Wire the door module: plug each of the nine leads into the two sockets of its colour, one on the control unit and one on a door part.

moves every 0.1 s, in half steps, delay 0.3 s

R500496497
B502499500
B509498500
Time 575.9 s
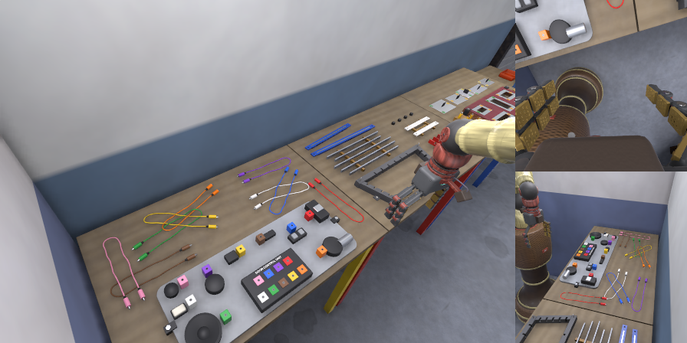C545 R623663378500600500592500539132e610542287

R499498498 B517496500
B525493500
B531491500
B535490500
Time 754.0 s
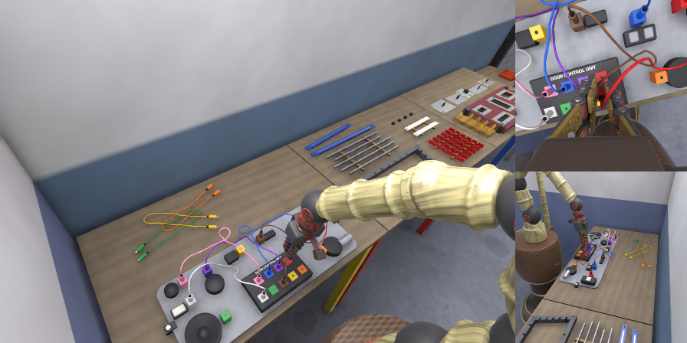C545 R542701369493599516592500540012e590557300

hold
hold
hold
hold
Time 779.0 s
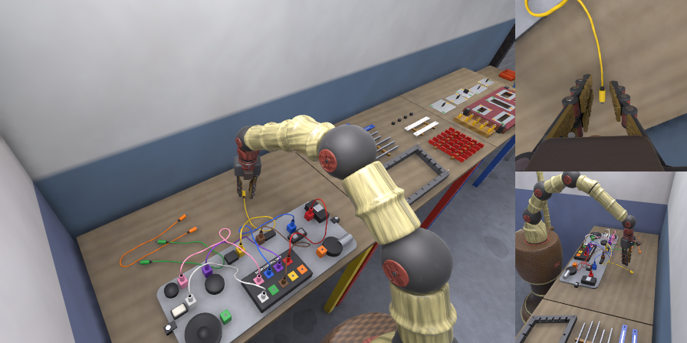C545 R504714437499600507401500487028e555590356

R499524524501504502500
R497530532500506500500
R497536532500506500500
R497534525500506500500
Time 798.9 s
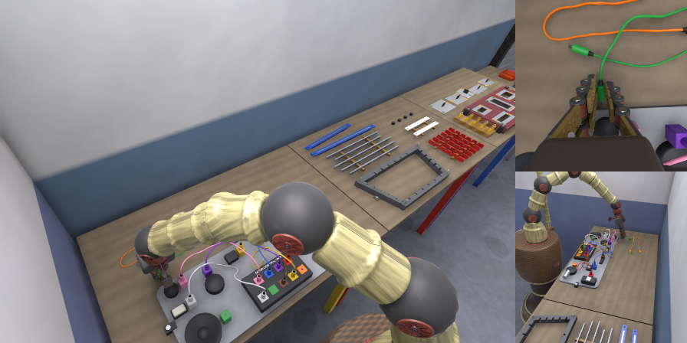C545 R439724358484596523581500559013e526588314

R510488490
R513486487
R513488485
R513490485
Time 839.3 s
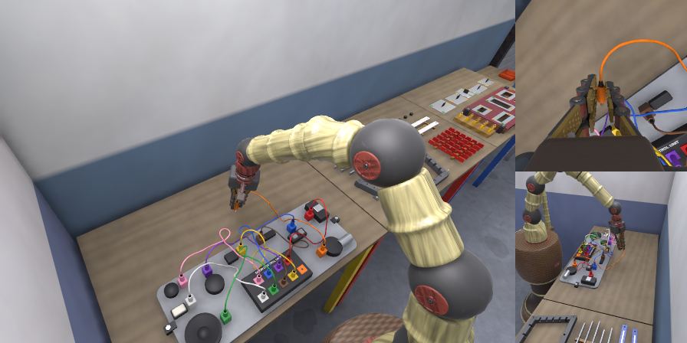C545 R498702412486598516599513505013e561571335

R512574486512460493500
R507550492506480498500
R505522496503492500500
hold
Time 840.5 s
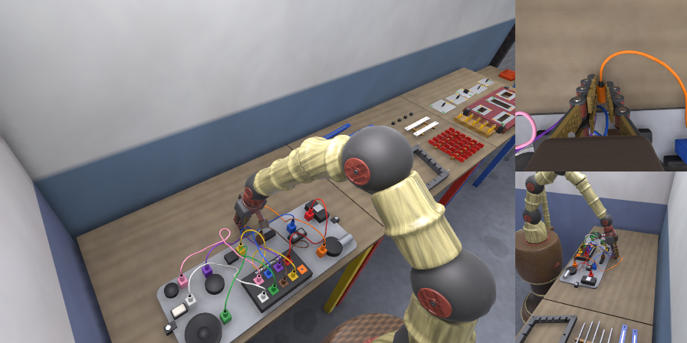C545 R503722407483596523581500559013e559576337

R538510516
R525512503
R517510492
R511502489
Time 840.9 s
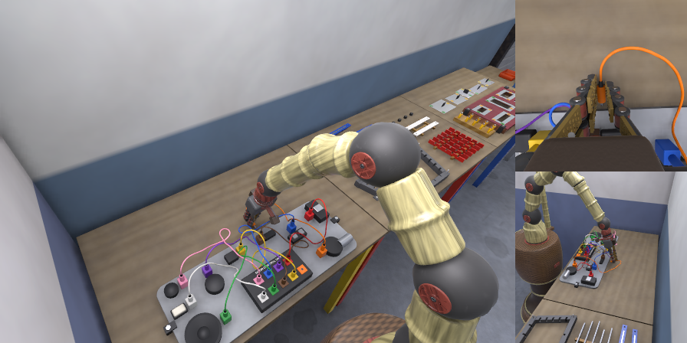C545 R512723412483596523581500559013e563576340

R509492488
R510486487499500498500
R512486486
R513488485
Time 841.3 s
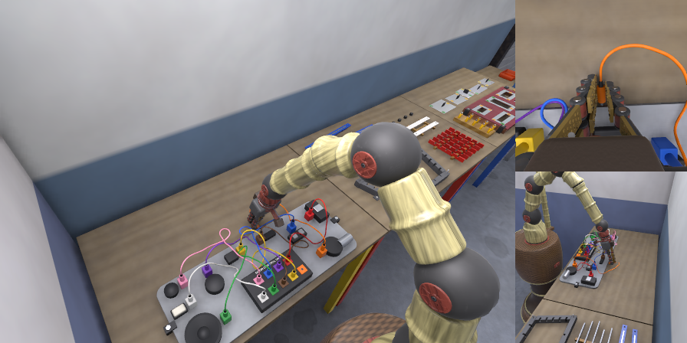C545 R515725411483596523581500559013e564577340

R513488485
R512490486
R512492486
R510496490
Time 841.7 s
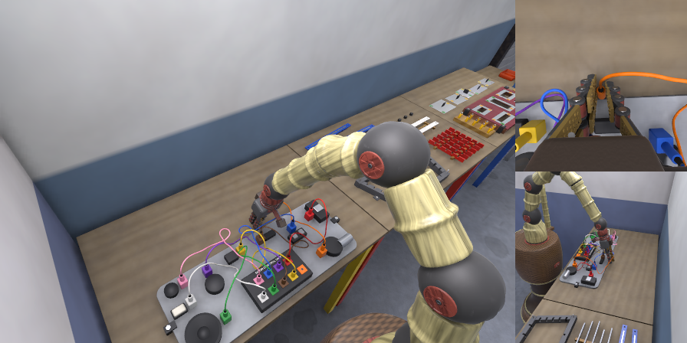C545 R517723409484596523581500559014e565575338

R507496492500500500493
R500494503
R490490516
R477478533
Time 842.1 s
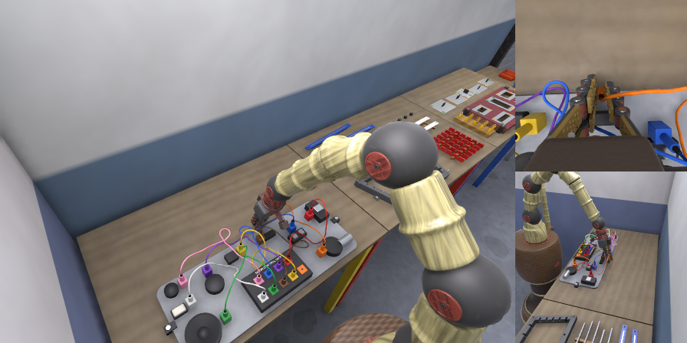C545 R518722407484596523581500559013e567573336

R472468542
R476442537
R484418522
R500396500500504500500
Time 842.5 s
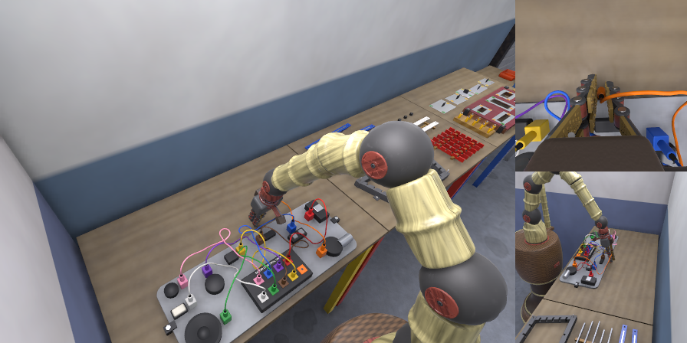C545 R515720411484596522581500559013e566574337

R517390479498506501500
R534400453497510500500
R551420429496516498500
R562442413494520499500
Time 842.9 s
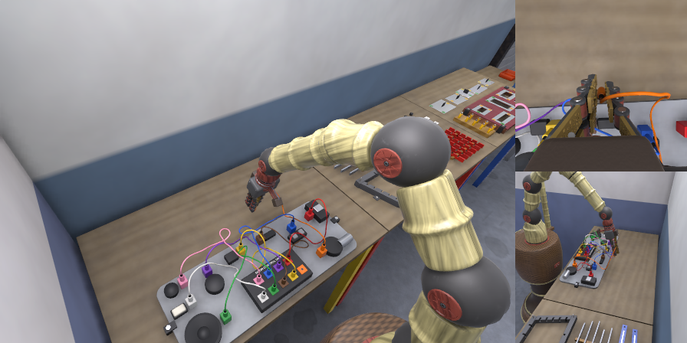C545 R512702415484596523582500558012e568569333

R567462404493522498500
R572480400492522496500
R574492396492522496500
R573502395493524498500
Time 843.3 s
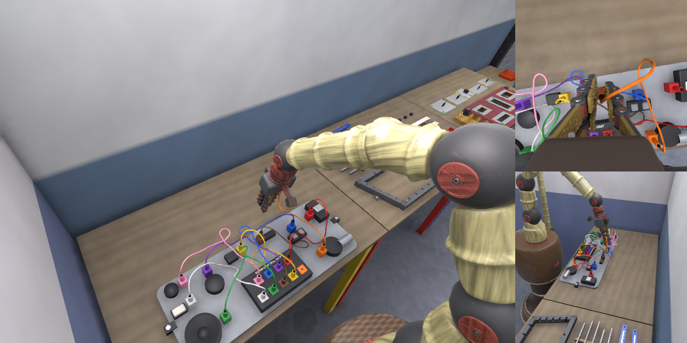C545 R523686399487597522588501547012e580559316

R573508395495524497500
R572520398495524497500
R569534403493522498500
R560552420493518498500
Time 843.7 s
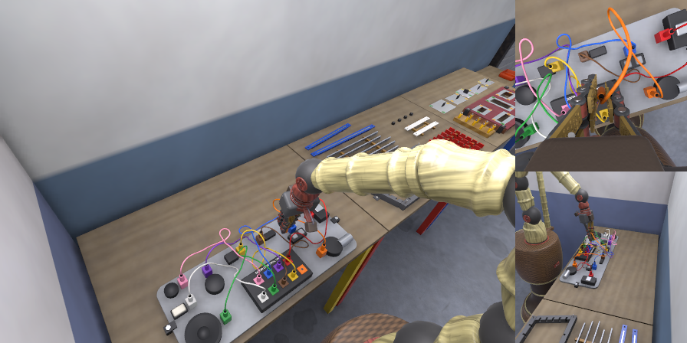C545 R538685378492598520595501532012e592554297

R545562444496514498500
R526552485499510498500
R509534518
R502516532
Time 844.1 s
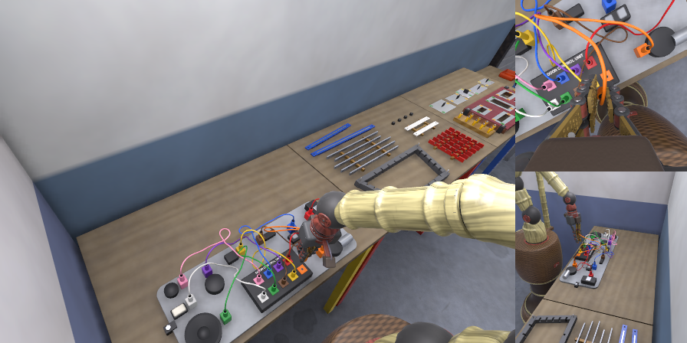C545 R552694359496598518598501518012e600554285

R500504526500500500500
R501498512
hold
hold
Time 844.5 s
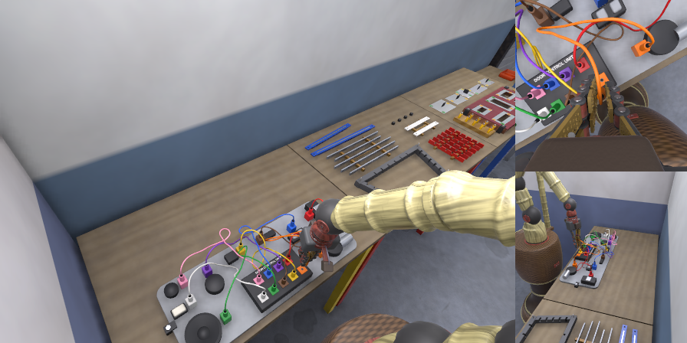C545 R553701363498598517599500514012e596555292

hold
R502504503496500501500
R501512504492500499500
R502522506487500500500
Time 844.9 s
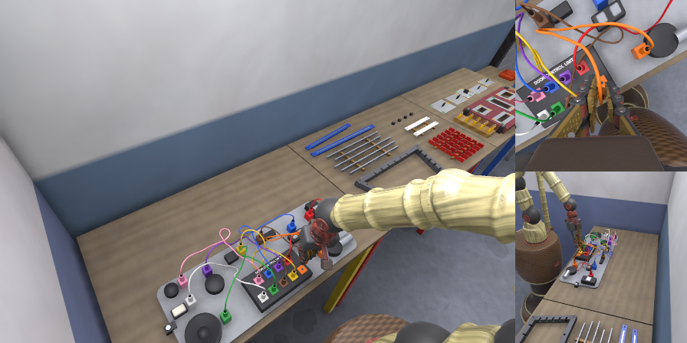C545 R553701363497598518599500514012e595555293

R502528506484500500500
R502528503490500500500
R503526500496500501500
R503522498
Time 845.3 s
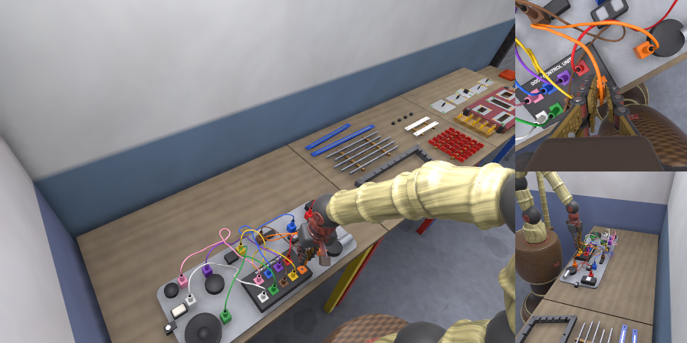C545 R553705364498599510599501514012e592556298

R503518498
R502518499
R502516499
R502516499
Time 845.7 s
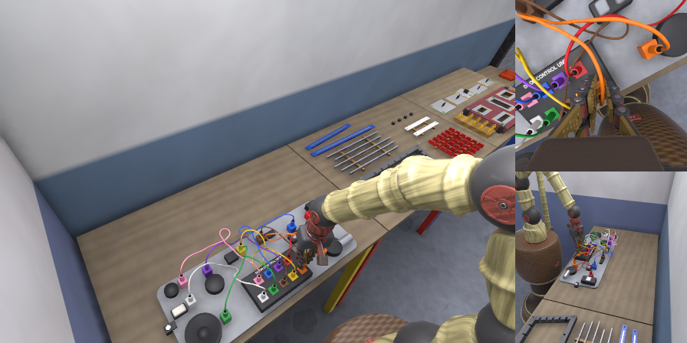C545 R553711365498600507599501514012e588558305

R502520496
R502520496
R502518496
hold
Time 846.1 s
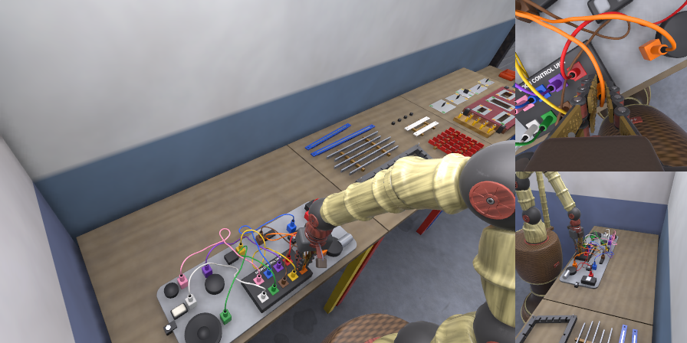C545 R553714365498600507599501514012e586559308

hold
R502506499
R501500502500500500510
R501498502
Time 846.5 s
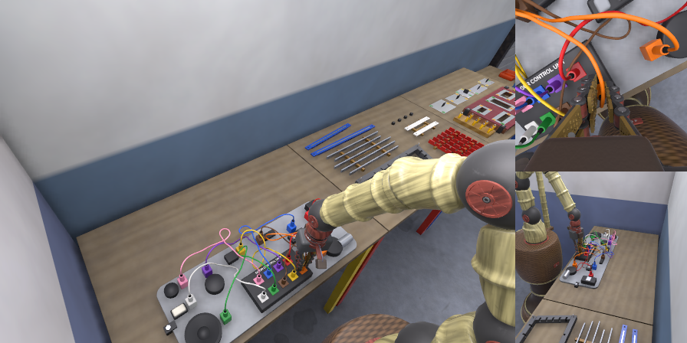C545 R553715365498600507599501514012e586560310

hold
hold
hold
R503496498
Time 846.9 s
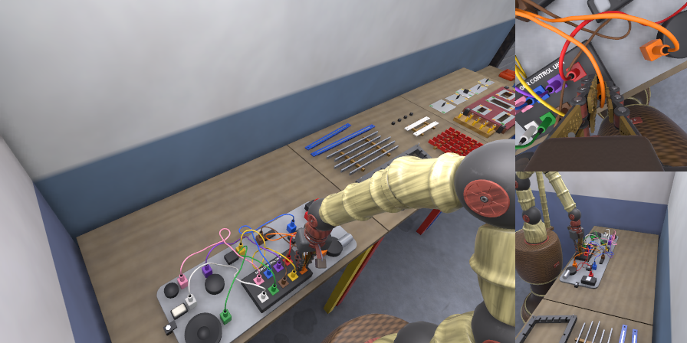C545 R553715365498600506599501515013e586560310

hold
R504496489
R504494476
R506488459
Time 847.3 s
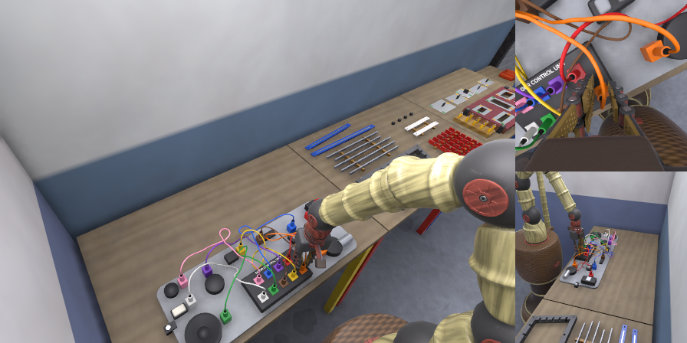C545 R553715366498600507599501515022e586560309

R509478450
R510452451
R509426460500500500506
R505400473
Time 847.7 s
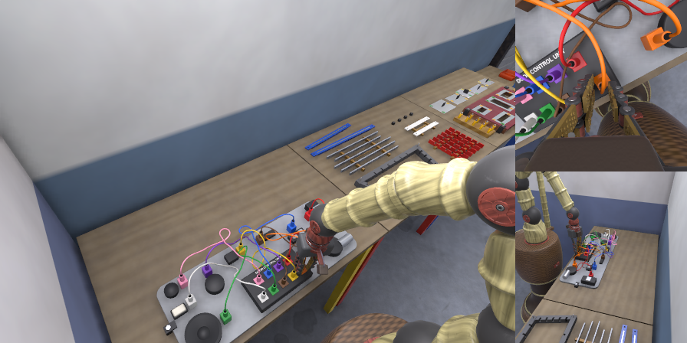C545 R554713359498600507599501514022e587559305

R505386486
R502384496
R502394499
R502418499
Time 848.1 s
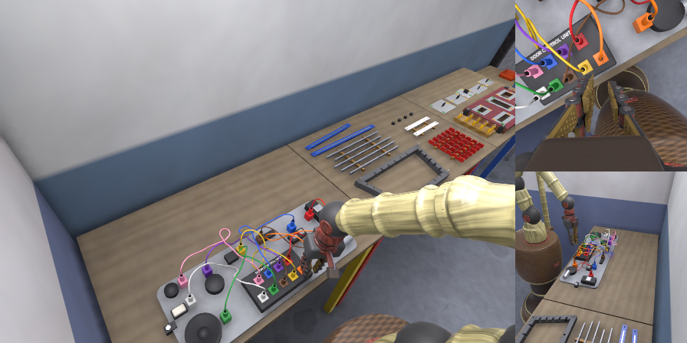C545 R555696352498600508599501515023e598554288

R503444500
R501470502
hold
hold
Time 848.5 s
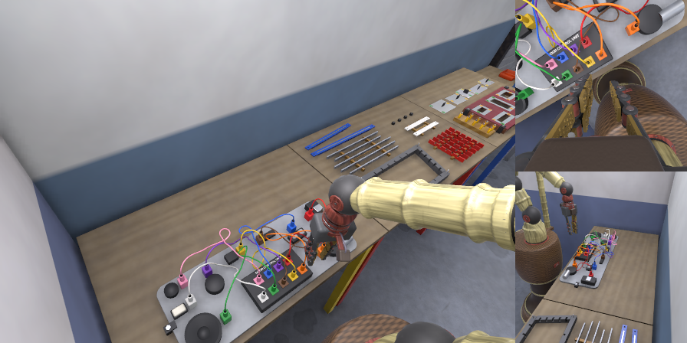C545 R555677351498600508599501515028e608553274

hold
hold
hold
Re497490502
hold
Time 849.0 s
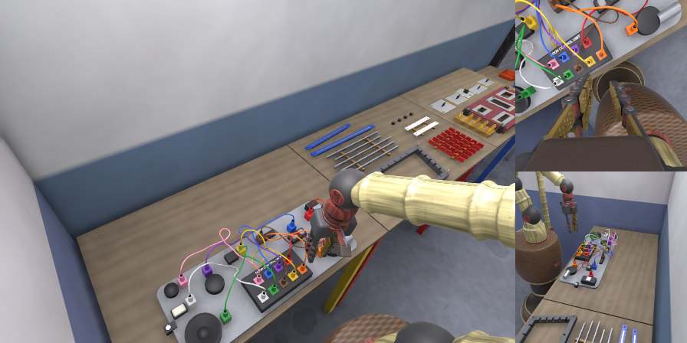C545 R555675352498600507599501515028e609553273

R503498498
hold
hold
hold
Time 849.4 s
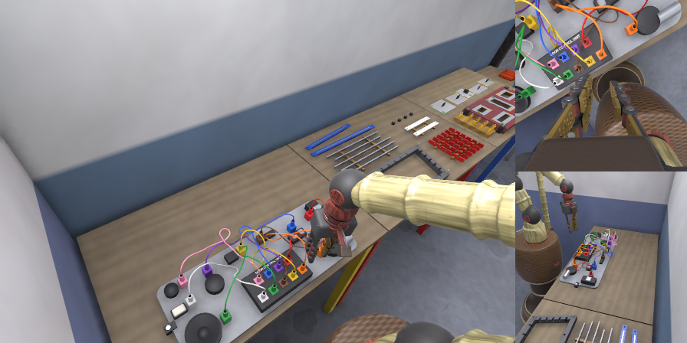C545 R555675352498600507599501515028e609553273

R503496500
hold
hold
hold
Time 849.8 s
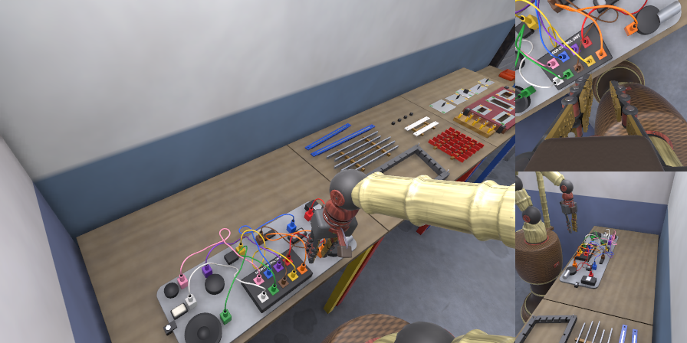C545 R555675351498600507599501515028e609553273

hold
hold
hold
hold
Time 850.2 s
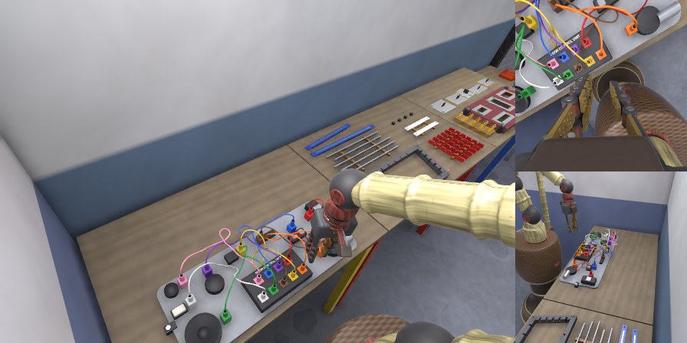C545 R555675352498600507599501515028e609553273

hold
hold
hold
hold
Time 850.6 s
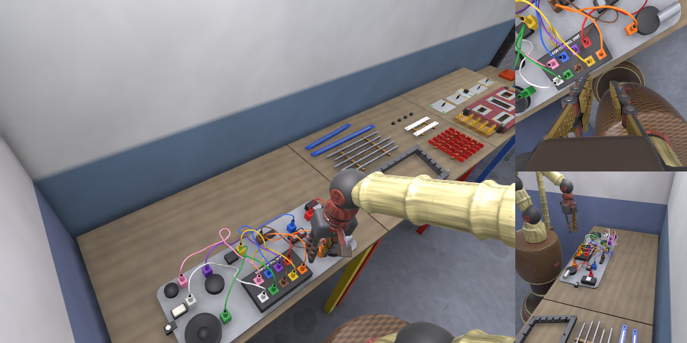C545 R555675352498600507599501515028e609553273

done
